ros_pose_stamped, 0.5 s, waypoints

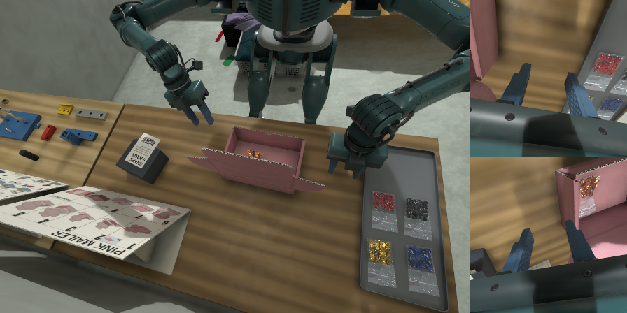R 458 -187 147, 21 30 -93, -4 95 30, 44. L 526 224 121, 13 1 -99, 2 100 1, 47. Base. Camera 781 97 702, -37 -25 -90, -27 95 -16
right_pose: {position: {x: 0.4580, y: -0.1875, z: 0.1470}, orientation: {x: -0.002, y: 0.982, z: 0.154, w: 0.109}}
right_gripper: {position: 0.0443}
left_pose: {position: {x: 0.5259, y: 0.2243, z: 0.1213}, orientation: {x: 0.012, y: 0.998, z: 0.004, w: 0.067}}
left_gripper: {position: 0.0475}
base: {forward: 0.0000, left: 0.0000, turn_left: 0.000}

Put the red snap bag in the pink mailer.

right_pose: {position: {x: 0.4577, y: -0.1886, z: 0.1464}, orientation: {x: -0.002, y: 0.982, z: 0.154, w: 0.109}}
left_pose: {position: {x: 0.5699, y: 0.3625, z: 0.0684}, orientation: {x: 0.008, y: 1.000, z: 0.009, w: 0.006}}
base: {forward: 0.0001, left: 0.0000, turn_left: 0.000}
